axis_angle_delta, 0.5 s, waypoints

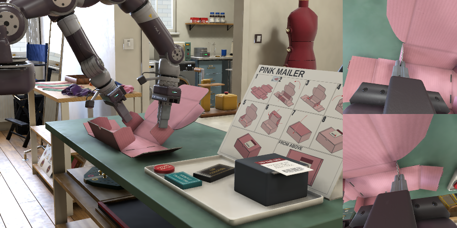R 520 -181 73, -16 -3 -99, 9 -100 2, 2. L 477 27 60, 55 3 -84, 8 -100 1, 2. Base. Camera -55 -1428 357, 43 88 -18, 90 -44 0

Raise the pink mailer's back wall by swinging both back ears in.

right position: 0.0 0.0 -0.1; rotation: -0.58 -0.45 0.68 0.4; gripper: 0.0
left position: -1.0 0.0 1.6; rotation: 0.01 1.00 0.01 5.3; gripper: 3.0
base: 0.0 0.0 0.0
